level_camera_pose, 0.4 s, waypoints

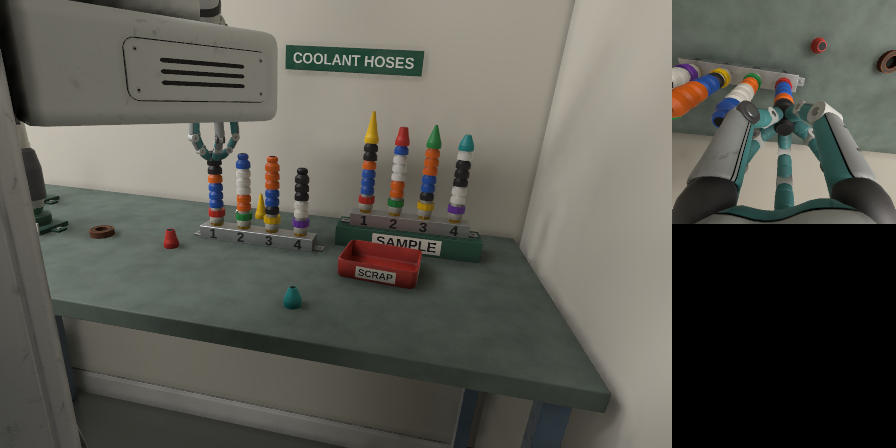R -271 167 918, 0 100 0, -54 0 84, 17, tips 0 -16 146, 16 -6 145, 11 13 146, -9 14 146, -17 -4 145. Base. Camera 1231, 2 33 94, 100 -6 0
R432542480500600500446500584017t500500500i500500500m500500500r500500500l500500500 B500500500

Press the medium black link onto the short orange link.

R432541480500600500446500584038t500487496i509497499m506508499r494508499l491497499
